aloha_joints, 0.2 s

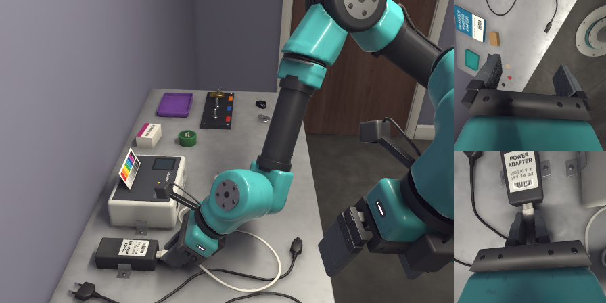R joints 9 43 111 -121 35 -50, 725 -334 23, 55 -33 -77, -52 -85 0, 18. L joints -28 30 92 -5 49 101, 623 16 278, 18 -35 -92, -93 25 -28, 94. Camera 933 255 638, -40 -74 -53, -88 47 1
[-0.484, 0.517, 1.610, -0.091, 0.850, 1.770, 1.00, 0.152, 0.747, 1.934, -2.119, 0.607, -0.870, 0.19]

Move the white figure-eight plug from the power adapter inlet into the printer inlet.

[-0.484, 0.517, 1.611, -0.091, 0.850, 1.770, 1.00, 0.141, 0.726, 1.986, -2.133, 0.623, -0.836, 0.00]
